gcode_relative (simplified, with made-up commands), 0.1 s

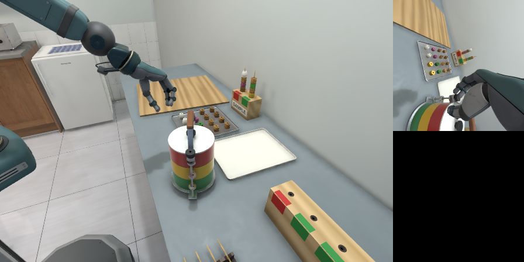R 434 -330 1085, -9 -37 -92, 97 -23 0, 29, tips 15 25 124, 24 69 125, 6 69 125. Base. Camera 12 -709 1382, 69 43 -58, 51 -86 -2

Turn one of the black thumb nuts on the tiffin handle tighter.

G91 G1 X0.0 Y0.0 Z0.0 A0.0 B0.0 C0.0 S29.2
M100 (base) -4.1 0.0 -0.4
